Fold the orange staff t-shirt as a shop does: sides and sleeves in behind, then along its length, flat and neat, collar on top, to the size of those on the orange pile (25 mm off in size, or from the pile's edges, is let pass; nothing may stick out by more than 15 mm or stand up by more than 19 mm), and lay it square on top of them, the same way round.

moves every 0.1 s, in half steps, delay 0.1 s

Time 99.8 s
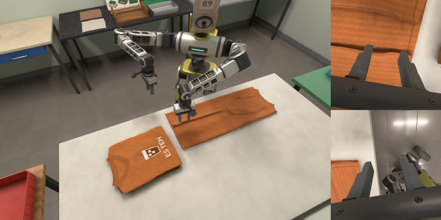C551 R467696439498600493444505583042e425637500 L516713396502600494403501476042e579631419

R529514479497464503500 L500498477497498499500
R527514480497466503500 L500498477497496499500
R527514480498466501500 L500500477497496499500
R527512480498466501500 L502500476497496499500
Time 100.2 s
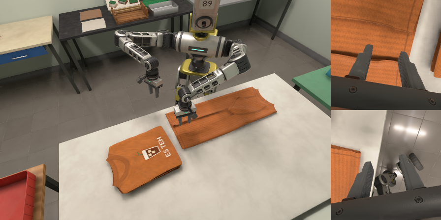C551 R473699435498599490424505565042e427638494 L516712390503600492404500473042e578633418

R529512479496466501500 L501500478496498499500
R529514479497466503500 L501498478496498499500
R527514480497466503500 L500498477497496499500
R527514480496466501500 L500500477497496499500
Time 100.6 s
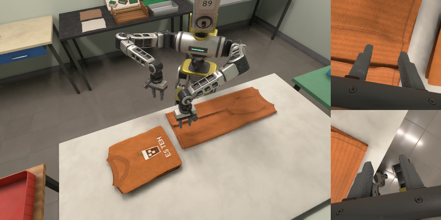C551 R479702431499599488411505546042e429639489 L517712386503599490404500472042e577634418

R526512483498466501500 L501500478
R526512483499468503500e515500476 L501498478497498499500
R526512483497470503500e514498478 L501500478497496499500
R524512483496470501500e514502478 L501500478498496501500e499514496
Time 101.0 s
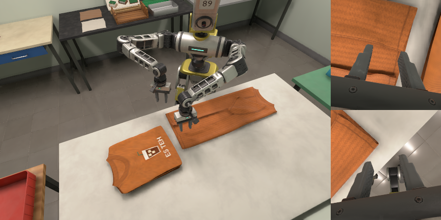C551 R485705426501599486402504519042e433639482 L517712380505599488405501469042e575636418

R524512483498470501500 L502498480496498501500e500514494
R524512483498472501500 L502500480497498499500e497512499
R522510484498474501500 L500500483497496499500
R520510485499474503500 L499498484
